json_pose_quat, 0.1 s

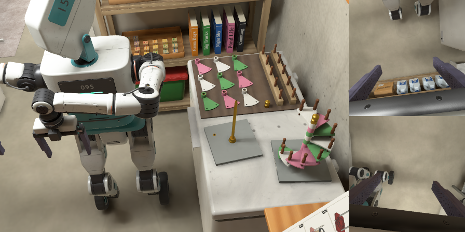R 337 -380 254, 0 0 -100, 0 -100 0, 128. L 366 -64 254, 0 0 -100, 0 100 0, 128. Base. Camera 1102 326 1248, -65 -1 -76, 6 100 -6
{"right": {"position": [0.337, -0.380, 0.254], "rotation": [0.000, -1.000, 0.000, 0.000], "gripper": 0.128}, "left": {"position": [0.366, -0.064, 0.254], "rotation": [0.000, 0.000, -1.000, 0.000], "gripper": 0.128}, "base": [0.000, 0.000, 0.000]}

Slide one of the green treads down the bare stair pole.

{"right": {"position": [0.338, -0.380, 0.254]}, "left": {"position": [0.367, -0.064, 0.254]}, "base": [0.001, 0.000, 0.031]}
